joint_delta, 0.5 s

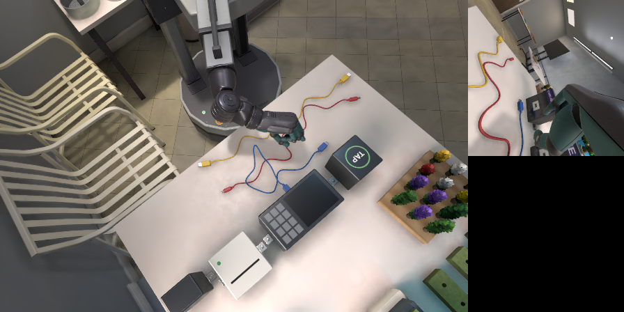R joints 23 90 91 64 -70 -109, 712 -84 91, 56 16 -81, 32 86 39, 16, tips 15 23 122, 15 71 123, 6 36 87, -8 32 78, -18 32 71. Torso joints 570. Base. Camera 953 -325 906, -34 8 -94, 49 87 -10

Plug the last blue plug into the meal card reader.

R478497488467585719499t500500500i500500500m500500499r500500499l501500500 B500500500
